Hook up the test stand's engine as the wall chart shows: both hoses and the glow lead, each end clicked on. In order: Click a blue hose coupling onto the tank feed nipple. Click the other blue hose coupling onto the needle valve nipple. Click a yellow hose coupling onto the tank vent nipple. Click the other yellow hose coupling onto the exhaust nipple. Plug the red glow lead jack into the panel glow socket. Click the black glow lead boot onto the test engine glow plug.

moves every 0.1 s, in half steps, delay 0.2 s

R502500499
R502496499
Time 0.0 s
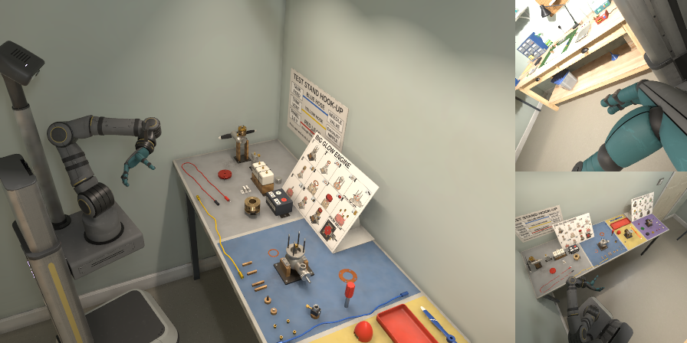C534 R410698532546519414415536462081t513490603i518589604m503590605e334685576

R502484499e500484500
R503468501e500468500
R503450501e500452500
R503436501e502446499
R502434499e502444499
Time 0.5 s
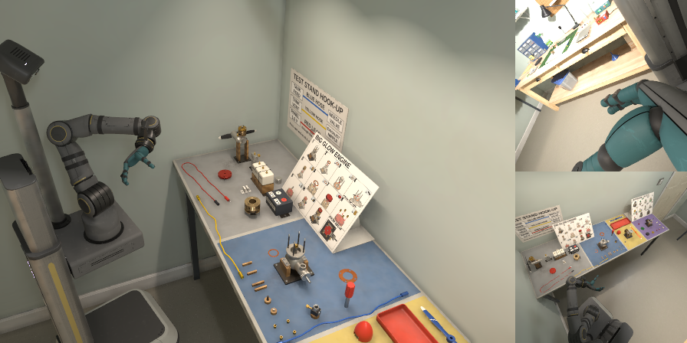C534 R410696532546519414415536462081t513490603i518589604m503590605e334684576

R502438499e500444500
R502442499e500444500
R503446501e500444500
R503446501e500444500
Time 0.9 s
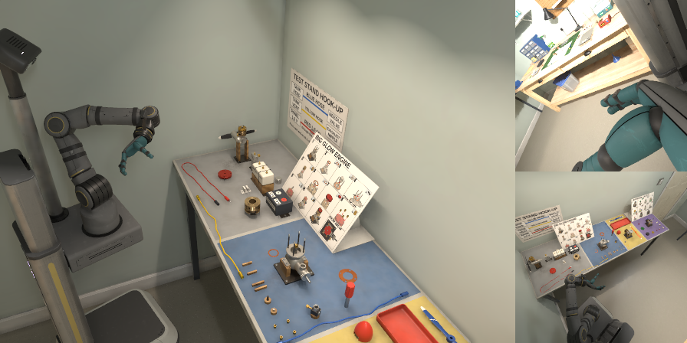C534 R410686532546519414415536462081t513490603i518589604m503590605e334675576

R503446501e500444500
R502444499e500444500
R502448499e500444500
R502460499e500448500
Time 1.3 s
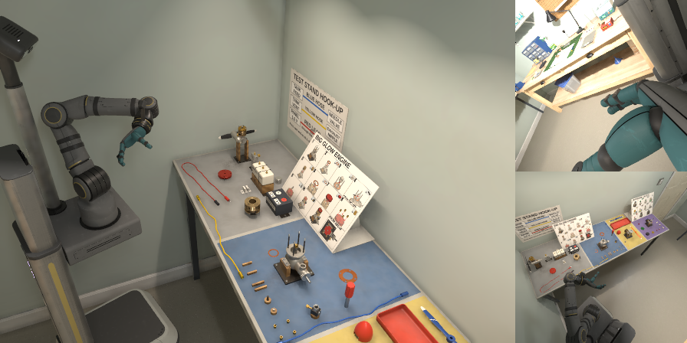C534 R410677532546519414415536462081t513490603i518589604m503590605e334665576

Re500466500
hold
hold
hold
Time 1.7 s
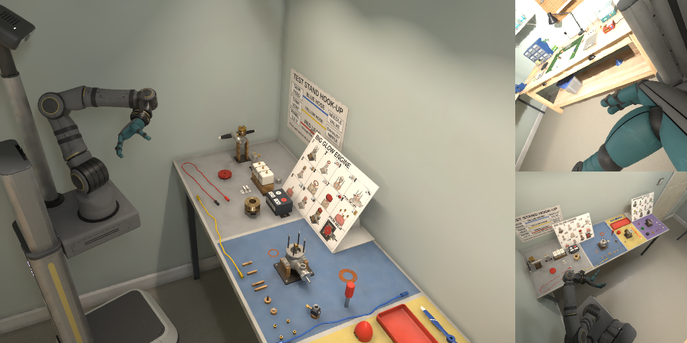C534 R410670532546519414415536462081t513490603i518589604m503590605e334657576

hold
Ri499500500m500493500
Ri497500500m500474495
Ri496500500m501455478
Ri496500500m502455461
Rm501472463
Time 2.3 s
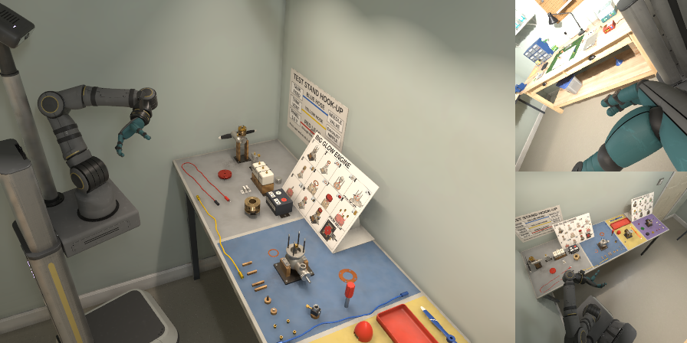C534 R410669532546519414415536462081t513490603i517589604m503581605e334657576

Rm500491479
Rm501498492
Rm500499497
R504500500
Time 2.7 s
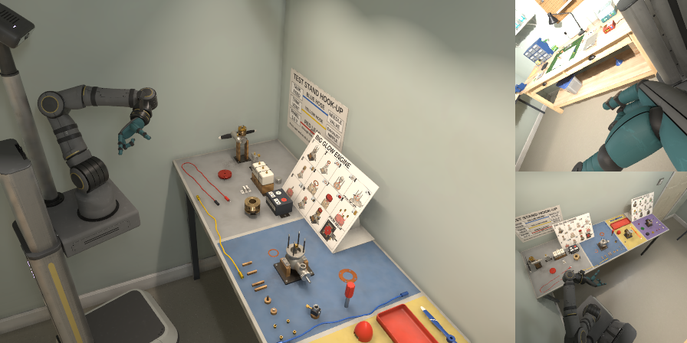C534 R410669532546519414415536462060t513490603i513588604m505537566e334657576

R508496498499498498500m500500498
R519490494497492495500
R536480487494484490500
R557468479491474484500
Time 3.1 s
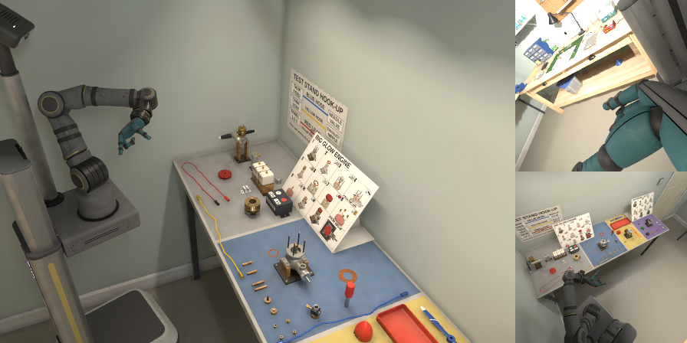C534 R410669532547519414415536462060t513489603i513588604m505536563e334656576

R578454475487464477500
R597438473483454473500
R613424476478444469500e506488474
R625410482475436468500e506486469
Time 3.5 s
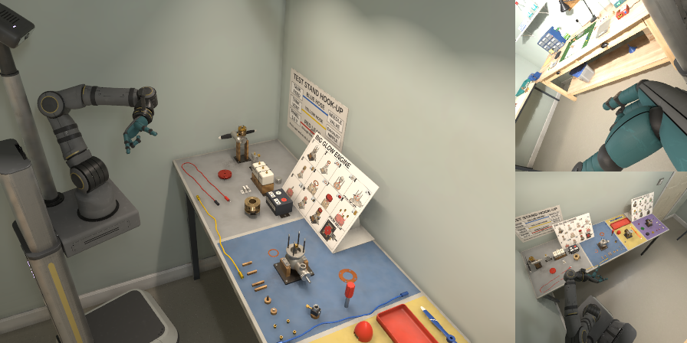C534 R418665530558511419423541451060t513489603i513588604m505537562e334656575

R634400493472428467500e508486466
R637392510469420469500e509488467
R635392527465414474500e509488467
R629398546462408482500e511488466
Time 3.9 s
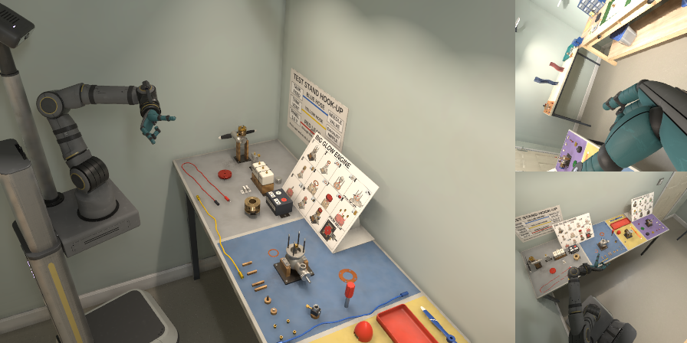C534 R438650527581490442452544424060t513489603i513588604m505537562e336653570

R619414561460406490500e513488465
R607438575459404500500e517488465
R589466585459404509500e518488467
R571498589459406521500e519488469
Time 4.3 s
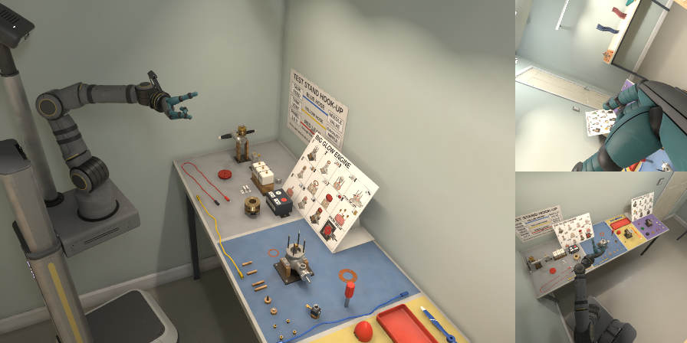C534 R460633534596473490499530405060t513489603i513588604m505537562e339651565

R551530586459410530500e522490469
R532558576461416540500e523492471
R512582562465424547500e525492470
R494598547467432555500e524492473
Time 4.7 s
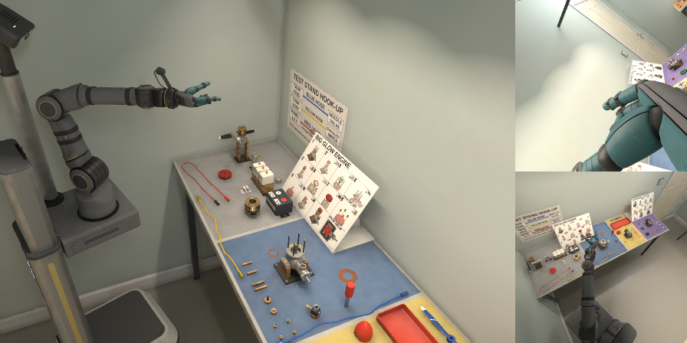C534 R472630550588485545546511412060t513489603i513588604m505537562e342649559

R478608531471440558500e523492476
R466610517473448559500e523494480
R459604505477458557500e521496484
R456592495479466553500e520496486
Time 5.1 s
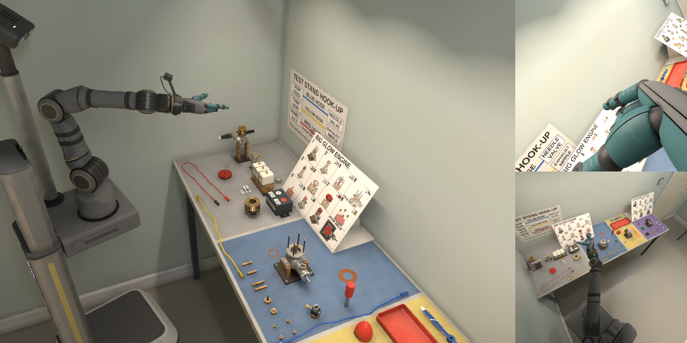C534 R472645560563517576574514435060t513489603i513588604m505537562e346648555

R457576490483474547500e517498490
R464560488487480537500e516498491
R474542490491486528500
R484524493494492517500
